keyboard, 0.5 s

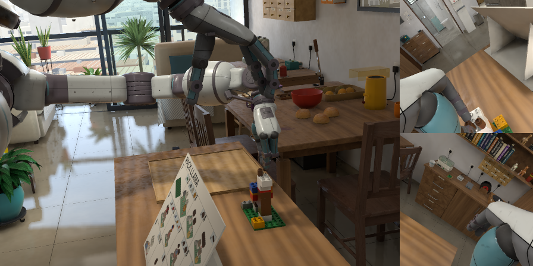R 42 185 828, 0 100 0, 98 0 21, 119, tips 21 -14 152, 30 130 154, 6 130 155. L 157 494 1239, 0 100 1, -17 -1 99, 2, tips 22 -41 153, 24 -72 155, 9 -56 78. Base. Camera 684, -2 30 95, 100 7 0

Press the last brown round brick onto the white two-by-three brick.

L> a1 f11 s3 x2
